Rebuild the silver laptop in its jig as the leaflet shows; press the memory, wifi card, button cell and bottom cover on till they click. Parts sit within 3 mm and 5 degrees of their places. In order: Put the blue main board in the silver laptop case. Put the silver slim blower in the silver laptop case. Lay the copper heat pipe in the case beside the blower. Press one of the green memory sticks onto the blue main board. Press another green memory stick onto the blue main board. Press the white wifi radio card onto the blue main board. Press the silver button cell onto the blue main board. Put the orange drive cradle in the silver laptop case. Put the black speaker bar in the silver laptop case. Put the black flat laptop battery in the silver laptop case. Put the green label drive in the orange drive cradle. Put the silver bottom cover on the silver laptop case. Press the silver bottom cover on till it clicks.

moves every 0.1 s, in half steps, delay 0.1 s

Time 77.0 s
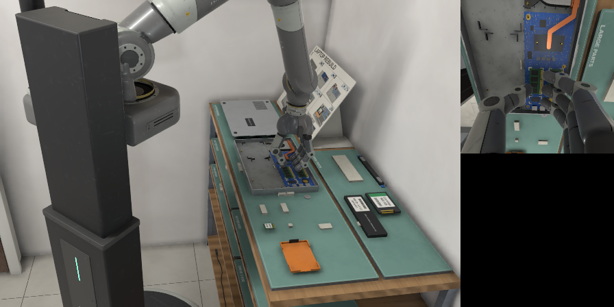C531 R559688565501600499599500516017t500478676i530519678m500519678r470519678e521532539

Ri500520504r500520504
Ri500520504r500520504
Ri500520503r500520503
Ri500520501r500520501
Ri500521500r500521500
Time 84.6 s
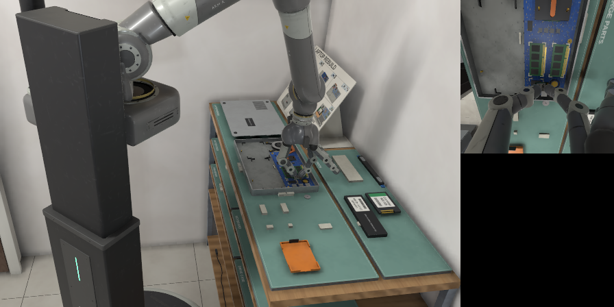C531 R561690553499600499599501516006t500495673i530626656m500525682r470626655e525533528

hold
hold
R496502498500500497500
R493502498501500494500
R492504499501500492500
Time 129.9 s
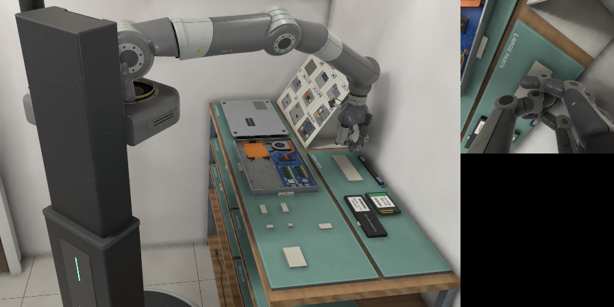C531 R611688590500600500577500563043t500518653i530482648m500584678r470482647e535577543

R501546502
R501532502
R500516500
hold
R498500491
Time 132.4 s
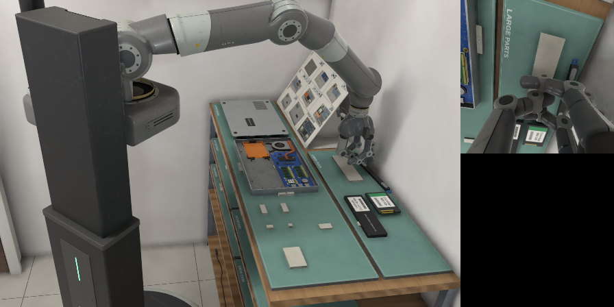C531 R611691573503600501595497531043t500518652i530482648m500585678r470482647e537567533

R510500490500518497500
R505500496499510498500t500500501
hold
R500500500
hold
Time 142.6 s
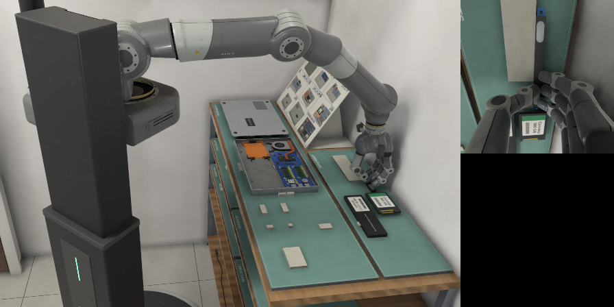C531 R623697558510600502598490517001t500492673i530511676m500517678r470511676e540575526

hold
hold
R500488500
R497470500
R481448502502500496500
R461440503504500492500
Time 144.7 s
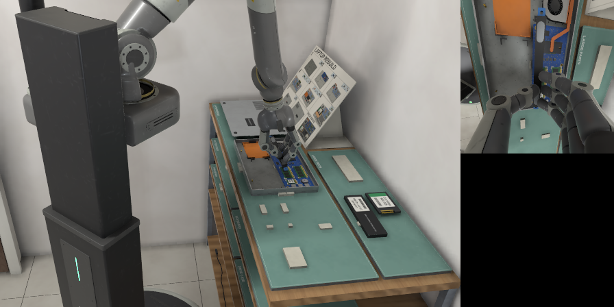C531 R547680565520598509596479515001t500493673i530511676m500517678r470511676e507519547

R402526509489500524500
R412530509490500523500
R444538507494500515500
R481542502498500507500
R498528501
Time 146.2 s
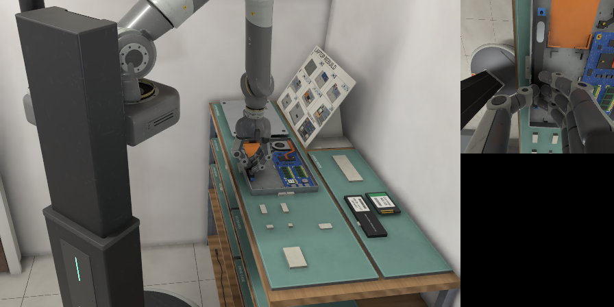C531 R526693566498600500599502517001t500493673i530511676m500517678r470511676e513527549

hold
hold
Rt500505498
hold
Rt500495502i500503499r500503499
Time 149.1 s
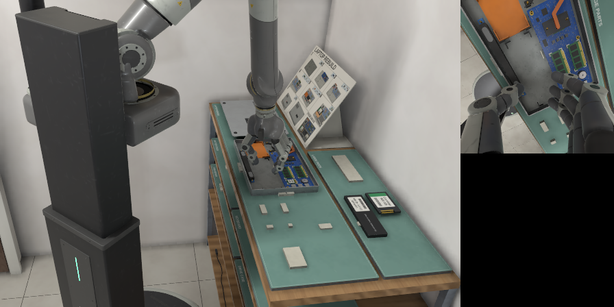C531 R540684558512599509593492465048t500462676i530535678m500534678r470534678e512520539

R529490482508534491500
R529492479508534494500
R529492479508534494500
R531492481508534494500
R531494481507534497500
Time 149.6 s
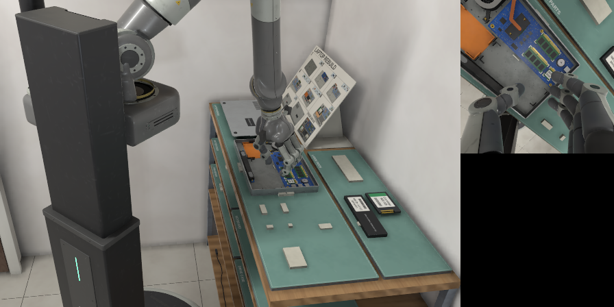C531 R548682552522597511576490436048t500463676i530535678m500534678r470534678e512519536

R531494481507536497500e504500492
R529494479507536497500e503500495
R531494481507534497500e504500489
R531496481509534498500e504502486
R532496479509534498500e506502485
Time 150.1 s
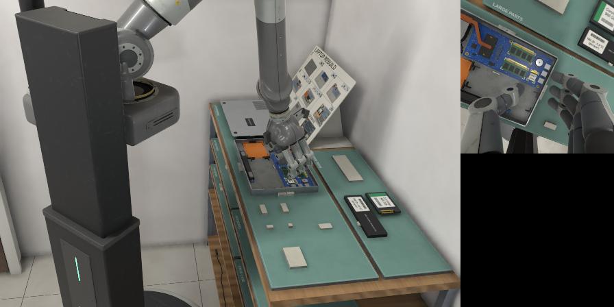C531 R557680547528595510550494414048t500463676i530535678m500534678r470534678e513518532

R532496479509534498500
R531496481509536498500
R531496481508536501500
R532498479508534501500
R532498479508534501500
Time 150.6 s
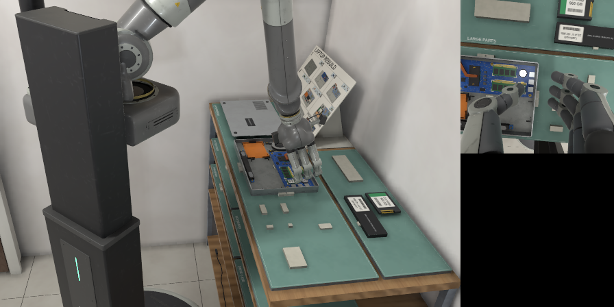C531 R566679541531595507518502402048t500463676i530535678m500534678r470534678e515519528

R532498479510534502500
R533498481511534501500
R532500479510534500500
R532500479508534501500
R531502481510534502500
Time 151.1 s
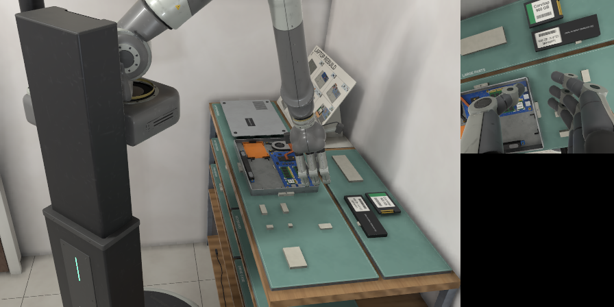C531 R575679535532595506485511402048t500463676i530535678m500534678r470535678e517521523

R533502481511534501500
R534502478510534500500
R532502479508534501500
R532502482508534501500
R531502481510534500500
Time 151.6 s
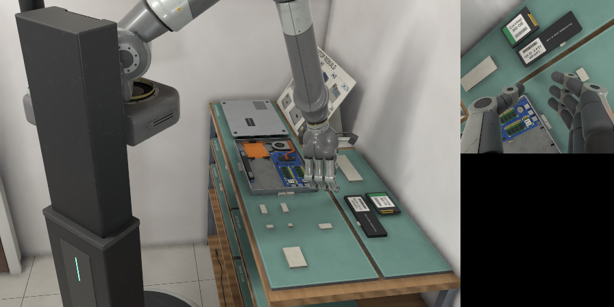C531 R584680530532595504454520413048t500463676i530535678m500534678r470535678e520524521

R532504476511534501500
R534506478511534501500
R532506482508534501500
R532504482508534501500
R531504481510534500500
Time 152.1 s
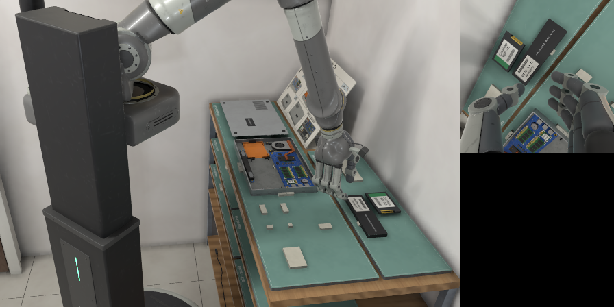C531 R593681524532595503428526436048t500463676i530535678m500534678r470535678e523528522

R531506478510534500500
R532506479511534501500
R532506482511534501500
R532506479508534501500
R532506479508532501500
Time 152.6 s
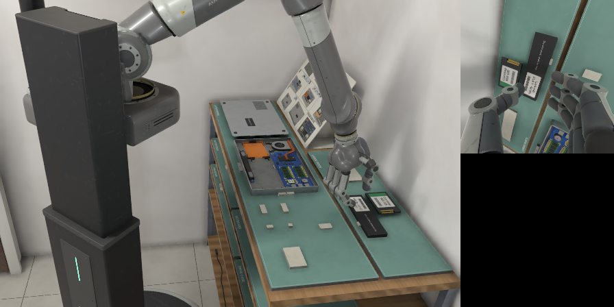C531 R602683518532595502411531466048t500463676i530535678m500534678r470535678e526533524

R527504486508528501500
R518504488506520501500e507514502
R508502494502510499500
hold
hold
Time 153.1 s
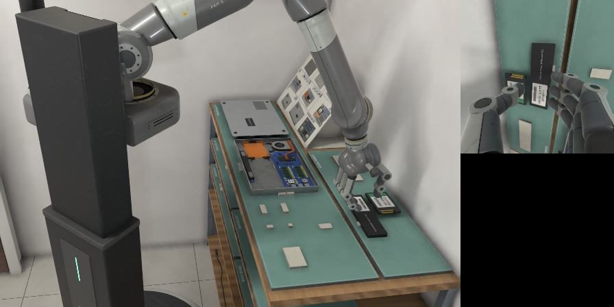C531 R607684515532595501406531485048t500463676i530535678m500534678r470535678e528538527

hold
R504508499501500507500
R507514497501500517500
R507520497499500521500
R507520497499500521500
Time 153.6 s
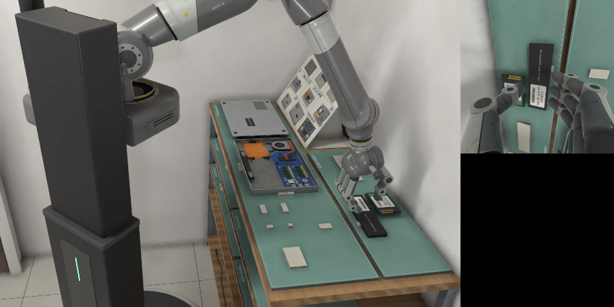C531 R608686514524597501404524485048t500463676i530535678m500534678r470535678e529542531

R506520495499500521500
R508520494499500521500
R507522497501500520500
R506524495499500518500
R502526496500500513500
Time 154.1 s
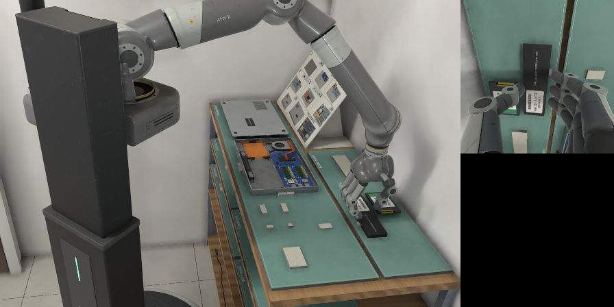C531 R609692513504600501401504485048t500463676i530535678m500534678r470535678e534556535

R502526499
R500516500
hold
hold
Rt500505500i500494500m500495500r500495500
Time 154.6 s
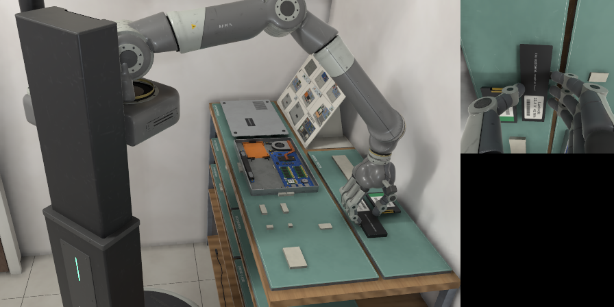C531 R609696513500600501401500485048t500463676i530535678m500534678r470535678e536563534

hold
Rt500505500i500494500m500495500r500495500
Rt500505500i500494500m500495500r500495500
Rt500505500i500494500m500495500r500495500
Rt500505500i500494500m500495500r500495500
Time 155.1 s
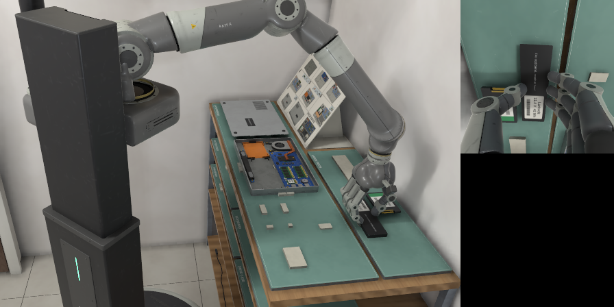C531 R609696513501600501401501485037t500468676i530528679m500528678r470528678e536563534

Rt500505500i500493500m500495500r500495500
Rt500501500m500494500r500495500
Ri500492499m500494500r500495500
Rt500501499i500492499m500499500r500500499
Ri500492499
Rt500503499i500497499m500498499r500498499
Rt500508498i500494498m500495498r500495499
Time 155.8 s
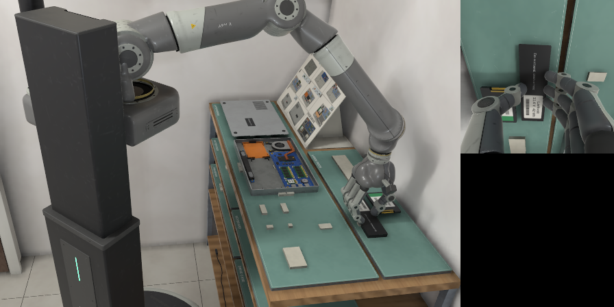C531 R609695513500600500401500485033t500467677i530523679m500523679r470524678e536563534

Rt500514496i500492497m500492498r500492499
Rt500518495i500489497m500490497r500490498
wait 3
R503488500
R501472502500498500500
R495452504499492496500
R488442510498484494500
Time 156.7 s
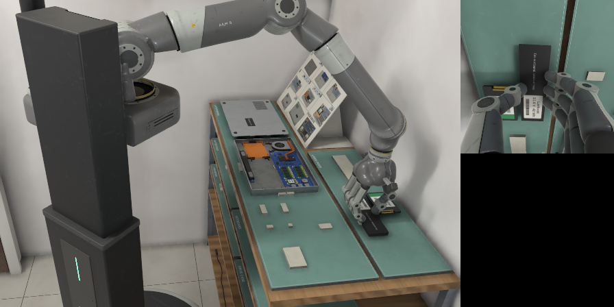C531 R609693513500600500401500485032t500467677i530522679m500523679r470523679e536561534

R478456518497474493500
R475476520495468491500
R474486521497468490500
R474486521497466490500
R472488520495466491500
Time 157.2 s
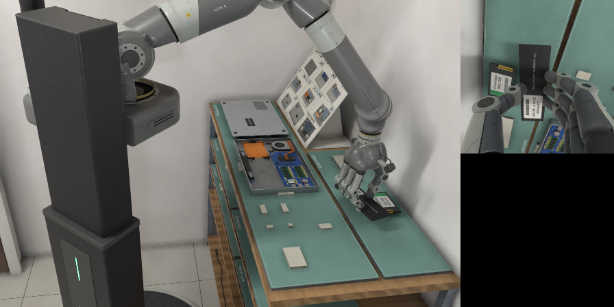C531 R604684517508600498408507461032t500467677i530522679m500523679r470523679e530546537

R474488521495468491500
R474488521497468490500
R473488517496466488500
R473490517495466491500
R472490520495468491500
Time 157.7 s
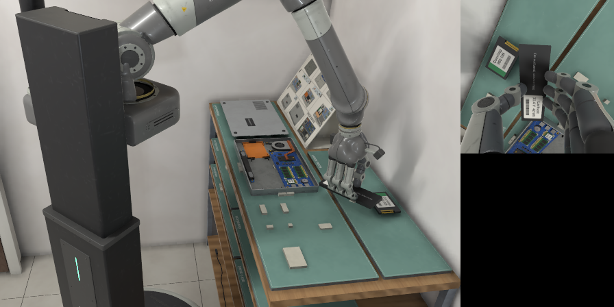C531 R597681523519598498427513433032t500467677i530522679m500523679r470523679e524534536

R474490521495468491500
R474490521497466493500
R472492520497466493500
R474492519495466494500
R474492519495466494500
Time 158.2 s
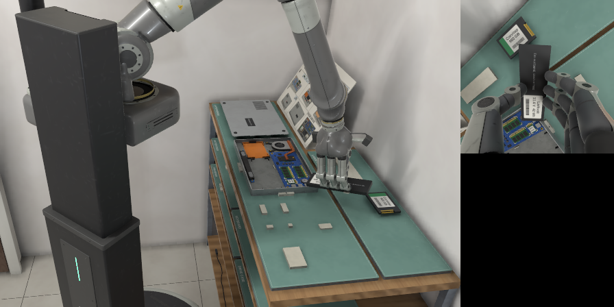C531 R590678528528596501453515413032t500467677i530522679m500523679r470523679e521527529

R472494520495466494500
R472494520493466495500
R472496520492468496500
R472498523493468498500
R474496521493466498500
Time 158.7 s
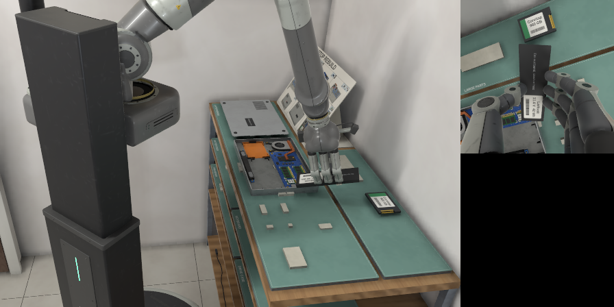C531 R582677534532595505484510402032t500467677i530522679m500523679r470523679e518522525

R474496519492466496500
R472498520493466498500
R472498523492466499500
R472498520490466500500
R474500521492466499500
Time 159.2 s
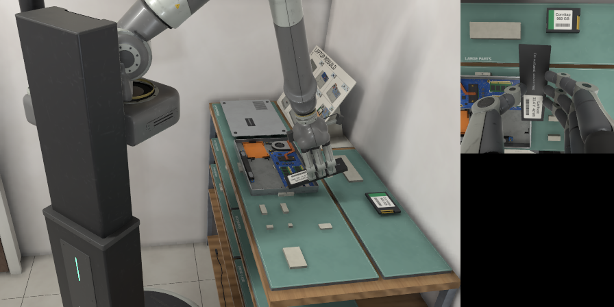C531 R575677540532594508517502402032t500467677i530522679m500523679r470523679e516520525

R475500520492466499500
R474500519490466500500
R474500521491466502500
R474502521491468502500
R474502519491468502500
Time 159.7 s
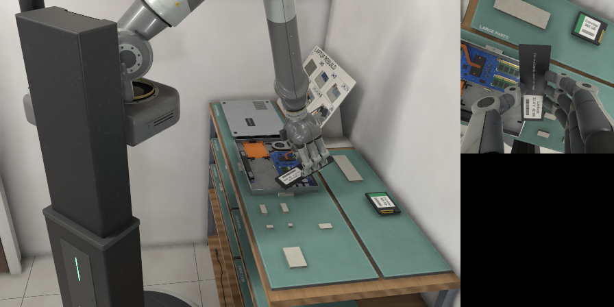C531 R568677546529595509549494413032t500467677i530522679m500523679r470523679e514519528

R475504520493466503500
R475504520493466503500
R475504520491466505500
R474502521492466506500
R476504522492466506500
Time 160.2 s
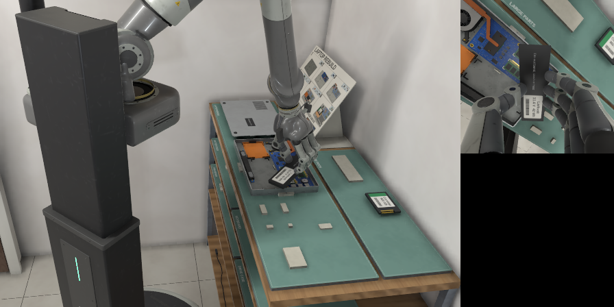C531 R561678551523597510574489434032t500467677i530522679m500523679r470523679e513518532

R477504519492466506500
R475506520492466506500
R475506520492468506500
R475506520493468508500e505506503
R476506522492466509500e507508502
